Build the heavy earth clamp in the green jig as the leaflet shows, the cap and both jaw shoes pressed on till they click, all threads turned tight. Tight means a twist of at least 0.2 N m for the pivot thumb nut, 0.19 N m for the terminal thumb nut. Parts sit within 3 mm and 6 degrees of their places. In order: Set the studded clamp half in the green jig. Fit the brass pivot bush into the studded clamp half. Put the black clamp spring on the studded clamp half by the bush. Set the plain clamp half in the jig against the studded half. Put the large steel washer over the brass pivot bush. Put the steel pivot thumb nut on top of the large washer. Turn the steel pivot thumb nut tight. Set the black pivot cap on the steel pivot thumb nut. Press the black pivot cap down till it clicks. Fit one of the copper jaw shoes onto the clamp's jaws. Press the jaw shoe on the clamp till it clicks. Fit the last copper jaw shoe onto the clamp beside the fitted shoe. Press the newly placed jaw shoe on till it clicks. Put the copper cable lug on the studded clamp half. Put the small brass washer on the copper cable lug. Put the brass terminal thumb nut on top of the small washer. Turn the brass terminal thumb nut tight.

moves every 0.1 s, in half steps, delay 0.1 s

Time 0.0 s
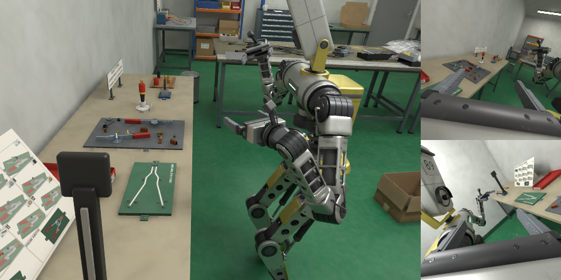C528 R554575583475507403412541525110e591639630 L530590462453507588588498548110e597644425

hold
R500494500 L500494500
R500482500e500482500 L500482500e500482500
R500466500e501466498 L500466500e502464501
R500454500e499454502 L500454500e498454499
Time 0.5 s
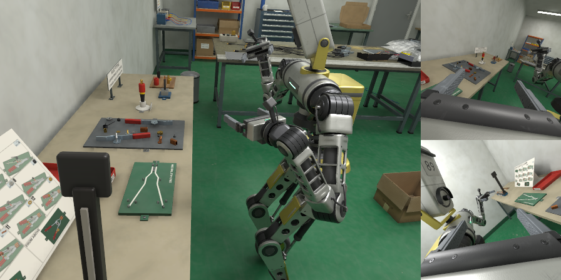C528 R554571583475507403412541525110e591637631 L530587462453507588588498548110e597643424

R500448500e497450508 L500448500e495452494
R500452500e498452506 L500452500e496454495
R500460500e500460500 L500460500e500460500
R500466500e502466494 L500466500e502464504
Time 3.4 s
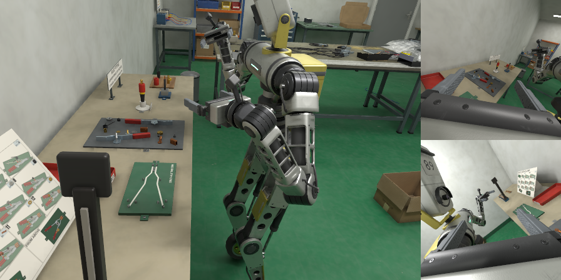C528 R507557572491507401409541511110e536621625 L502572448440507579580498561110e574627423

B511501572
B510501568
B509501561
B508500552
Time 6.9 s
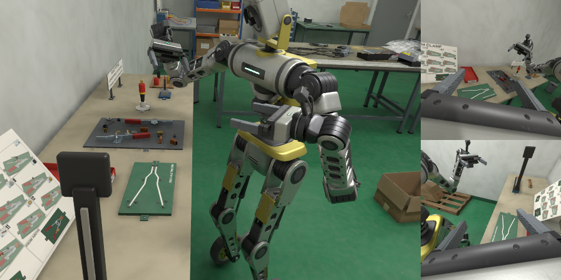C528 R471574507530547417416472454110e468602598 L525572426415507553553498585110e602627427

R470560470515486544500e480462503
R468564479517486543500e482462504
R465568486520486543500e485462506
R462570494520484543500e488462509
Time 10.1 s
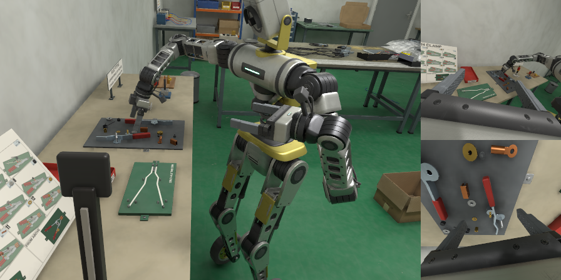C528 R426641542469595494532505405110e468571611 L525572426415507553553498585110e601627427

R475516496507502470460
R471520496508502463474
R474526495505500466500
R482532497504500475500
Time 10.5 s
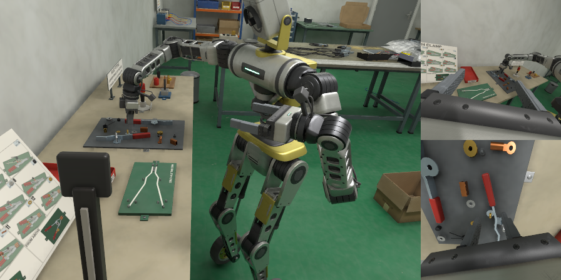C528 R421645541491600499532502405044e463573604 L525572426415507553553498585110e602627427

R491538498502500487500
R497540500
R499534502
R499526502
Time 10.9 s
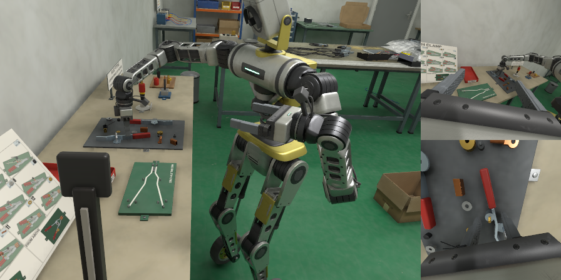C528 R419653541500600500532500405044e459576598 L525572426415507553553498585110e602627427

R500518500
R500512500
hold
R500502500
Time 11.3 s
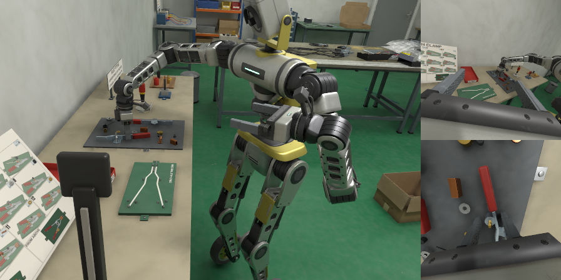C528 R419656541499600500532500405044e458577597 L525572426415507553553498585110e602627427

hold
hold
R500500500500500500460
R500500500500500500460
R500500500500500500460
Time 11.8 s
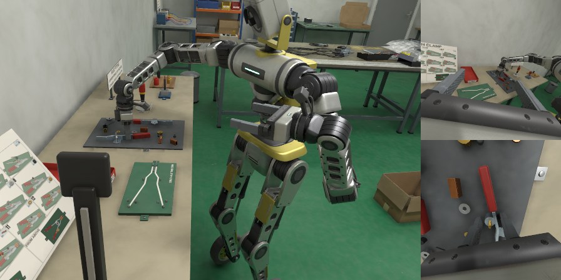C528 R419656541499600500532500405024e458577597 L525572426415507553553498585110e601627427

hold
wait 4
R500480500
R502458497500502500500
R506442485500508500500
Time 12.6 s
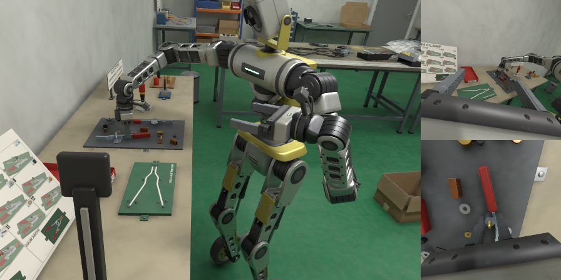C528 R419655541499600500532500405024e459577597 L525572426415507553553498585110e601627427

R516440469500516500500e495478496
R528456446500528500500
R542478424500540500500
R553492407500550500500
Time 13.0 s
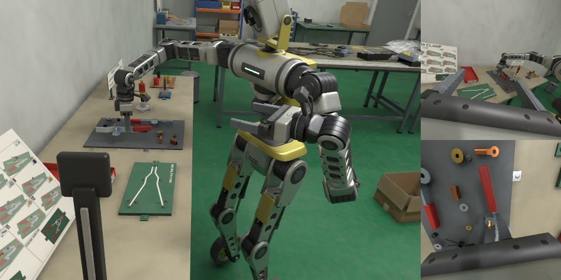C528 R424643532499600500516500401024e456574594 L525572426415507553553498585110e602627427

R557498398498554499500
R560500395498556499500
R558500393498558499500
R558498393500558500500
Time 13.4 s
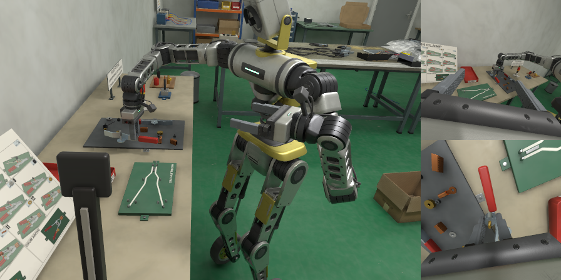C528 R437643510500600500475500403024e451577577 L525572426415507553553498585110e602627427

R560498395500558500500e485506404
R560500395500558500500
R558498393498558499500
R560500395498558499500
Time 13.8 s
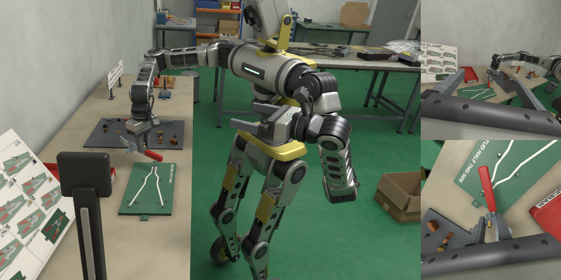C528 R450643487500600501436501423024e449579555 L525572426415507553553498585110e602627427

R556500397499556502500
R552502404499552502500
R547506415500546500500
R537514435500536500500
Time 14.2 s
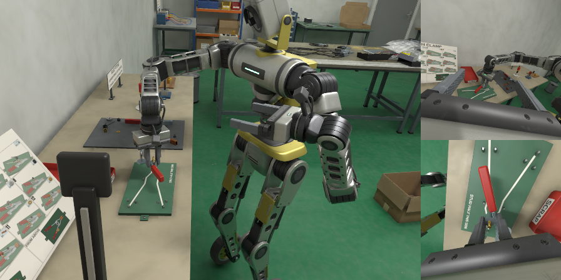C528 R462644465500600500411500454024e454582534 L525572426415507553553498585110e602627427

R528522453499526502500
R514526475497514500500
R503522492
R500512500500502500500
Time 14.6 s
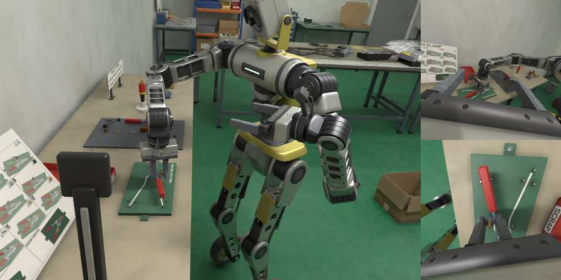C528 R467649456500600500405500470024e458585528 L525572426415507553553498585110e602627427

hold
hold
hold
hold
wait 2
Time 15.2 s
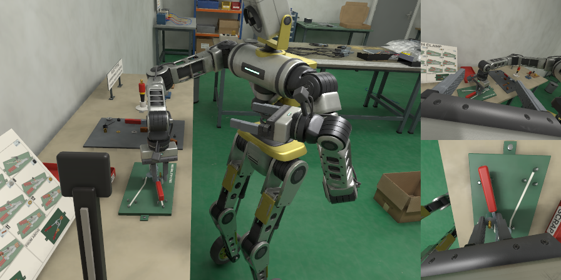C528 R467650456500600500404500470024e458586527 L525572426415507553553498585110e602627427

R502502501
R502504504
R504508505
R503510502
R502510501
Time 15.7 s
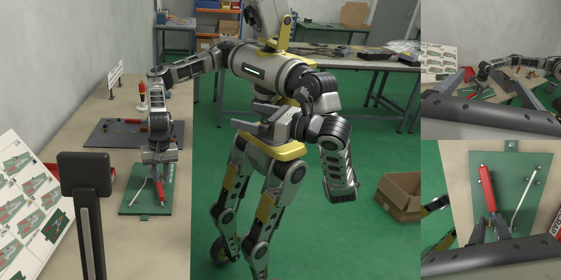C528 R468652457500600500404500470024e458586528 L525572426415507553553498585110e602627427

R500510500
R500510500
R501510498
R500510500
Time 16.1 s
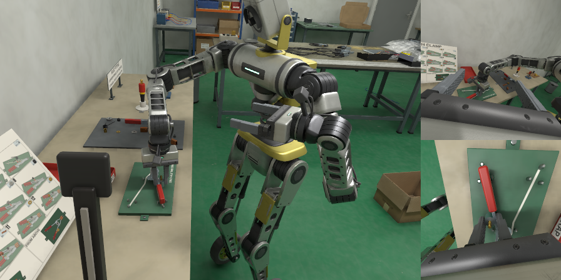C528 R468654457500600500404500470024e458587528 L525572426415507553553498585110e602627427

R500510500
R500506500
R500502500
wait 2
R500502500500498500510
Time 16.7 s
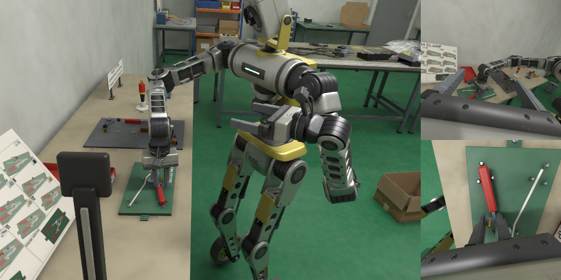C528 R468655457500600500404500470024e459588527 L525572426415507553553498585110e602627427

hold
hold
hold
R500494500
R500476500
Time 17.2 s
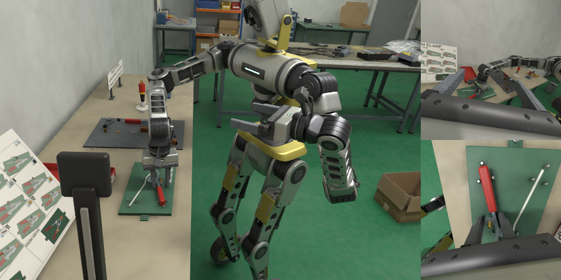C528 R468656457500600500405500470034e459588527 L525572426415507553553498585110e602627427

R499452502
R498428503
R493420510502500501500
R481436526503496502500
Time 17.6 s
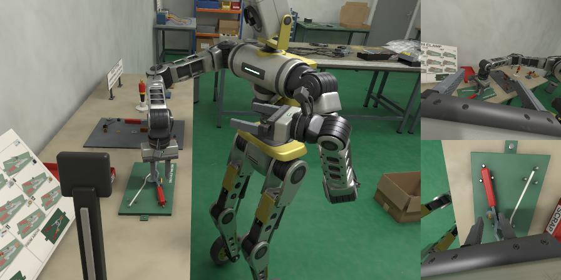C528 R467646457500600500405500469034e457584528 L525572426415507553553498585110e602627427

R465460543505492504500
R447484567506488505500
R435502583507486508500
R427510593507486508500
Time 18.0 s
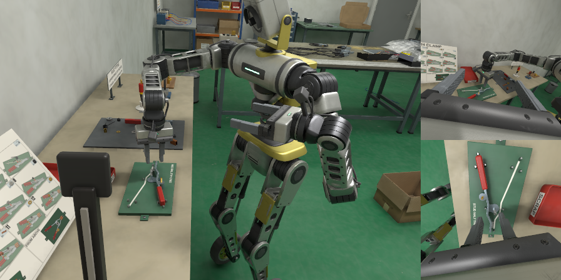C528 R458636469496600503407498463034e451577541 L525572426415507553553498585110e602627427

R426510595510484507500
R425512596510484507500
R425512596510484507500
R426510595510484507500
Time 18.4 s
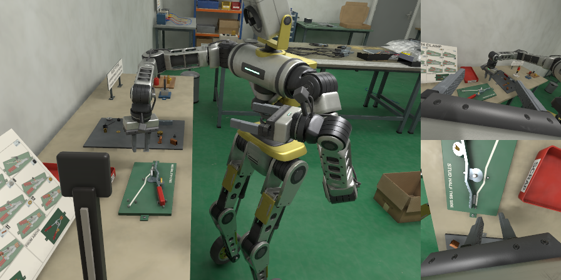C528 R441639490489599508412495452034e448576559 L525572426415507553553498585110e602627427

R426510595511484506500
R426512595511484506500
R425510596511486508500
R428510596512486507500
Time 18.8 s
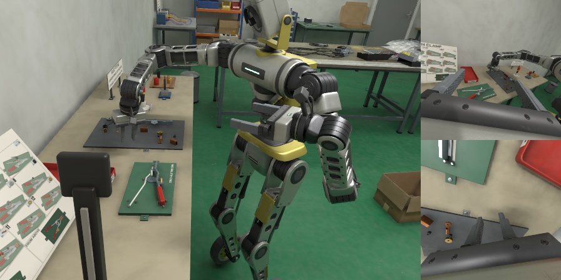C528 R425641511483598514419495441034e450575574 L525572426415507553553498585110e602627427

R426510595511484506500
R424510593511484506500
R429510591511484506500
R433510585511486506500
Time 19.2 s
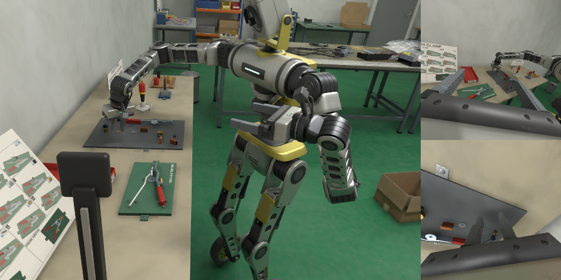C528 R410643529478596520426496433034e452574582 L525572426415507553553498585110e602627427

R443508575509488504500
R454506561508490503500
R465504546506494502500e504494511
R474504531505496504500e500494503
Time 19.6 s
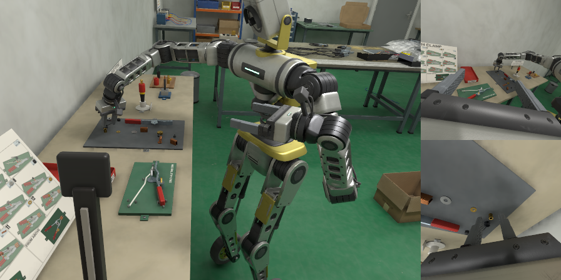C528 R398645545473593524433499426034e454574588 L525572426415507553553498585110e602627427

R484500518
R493500510502498501500
hold
hold
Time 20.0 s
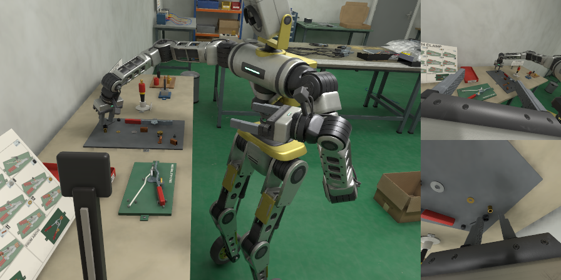C528 R394645550471592525434500424034e454573589 L525572426415507553553498585110e602627427

hold
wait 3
R499510502500500500496
R496522505
R493534510
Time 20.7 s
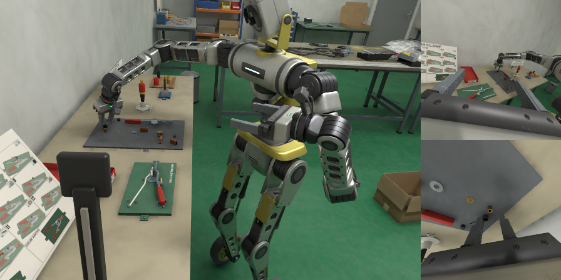C528 R393647550471592525434500424030e454574589 L525572426415507553553498585110e602627427

R492538511498500499500
R491534508
R494526505
R495516504
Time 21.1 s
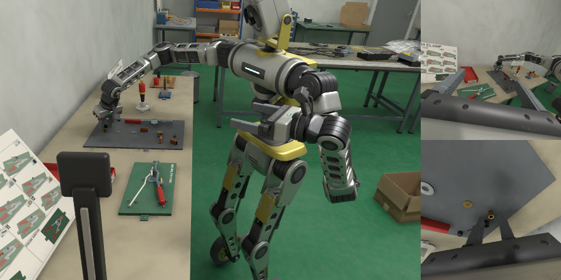C528 R392654552471593525434500424030e454577587 L525572426415507553553498585110e602627427

R496510505
hold
R500502500
hold
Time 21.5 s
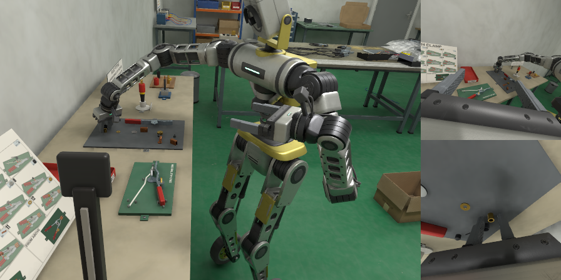C528 R391656553471593525434500425030e454577587 L525572426415507553553498585110e602627427

hold
R500500500500500500470
hold
hold
hold
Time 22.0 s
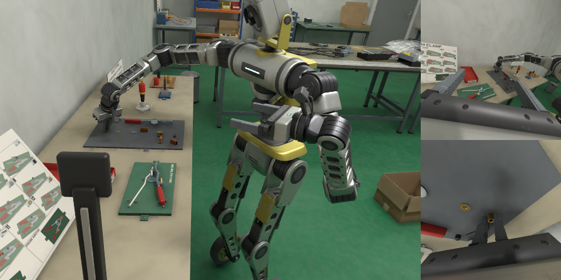C528 R391656553471593525434500424012e454577587 L525572426415507553553498585110e602627427

hold
hold
R500480500
R501456498
R505436494
